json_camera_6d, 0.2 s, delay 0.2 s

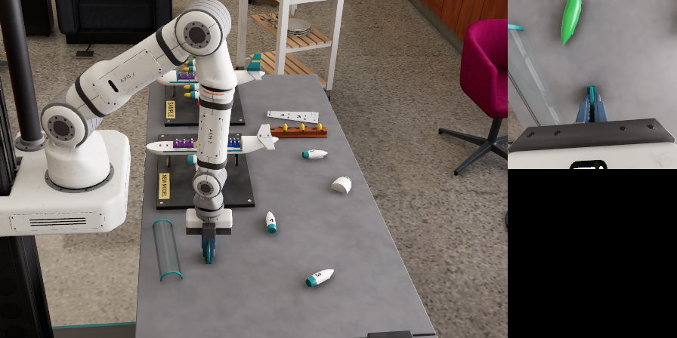R -115 209 1572, -5 83 55, 100 1 8, 6. Base. Camera 1073, 5 -83 -55
{"arm": {"position": [-0.115, 0.209, 1.572], "rotation": [-0.057, -0.556, 0.829, 0.997, 0.011, 0.076], "gripper": 0.006}, "base": [0.000, 0.000, 0.000]}

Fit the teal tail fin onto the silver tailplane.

{"arm": {"position": [-0.115, 0.199, 1.566], "rotation": [-0.057, -0.556, 0.829, 0.997, 0.010, 0.075], "gripper": 0.000}, "base": [0.000, 0.000, 0.000]}
